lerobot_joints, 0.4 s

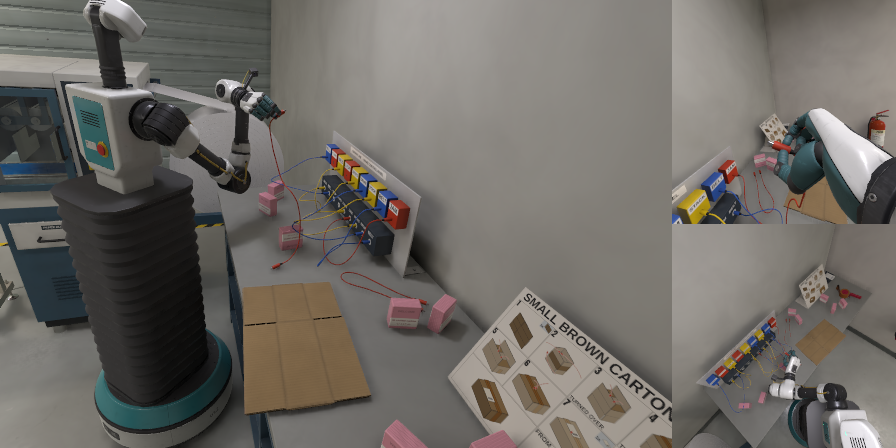R joints 41 5 130 -94 -103 54, 265 -406 494, 30 -79 -54, -67 -58 47, 0, tips 18 36 106, 19 57 107, 7 43 65, -10 41 57, -20 38 54. Torso joints 435. Base. Camera -712 -1117 764, 79 39 -47, 48 -87 9
{"j1.pos": 40.7, "j2.pos": 4.8, "j3.pos": 130.4, "j4.pos": -94.4, "j5.pos": -102.8, "j6.pos": 54.2, "grip.pos": 0, "thumb_x.pos": 18.3, "thumb_y.pos": 36.2, "thumb_z.pos": 105.6, "index_x.pos": 18.6, "index_y.pos": 56.7, "index_z.pos": 107.3, "middle_x.pos": 6.8, "middle_y.pos": 43.5, "middle_z.pos": 64.5, "ring_x.pos": -9.6, "ring_y.pos": 40.7, "ring_z.pos": 57.3, "little_x.pos": -20.5, "little_y.pos": 38.1, "little_z.pos": 54.0, "t1.pos": 435.0, "forward.pos": 0.0, "left.pos": 0.0, "turn_left.pos": 0.0}

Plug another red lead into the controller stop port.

{"j1.pos": 33.1, "j2.pos": -3.2, "j3.pos": 120.5, "j4.pos": -89.6, "j5.pos": -104.6, "j6.pos": 78.0, "grip.pos": 1, "thumb_x.pos": 21.6, "thumb_y.pos": 61.7, "thumb_z.pos": 87.2, "index_x.pos": 24.9, "index_y.pos": 32.2, "index_z.pos": 88.4, "middle_x.pos": 6.7, "middle_y.pos": 43.5, "middle_z.pos": 64.4, "ring_x.pos": -9.8, "ring_y.pos": 40.9, "ring_z.pos": 56.9, "little_x.pos": -20.1, "little_y.pos": 37.6, "little_z.pos": 54.8, "t1.pos": 435.0, "forward.pos": 0.0, "left.pos": 0.0, "turn_left.pos": 0.0}
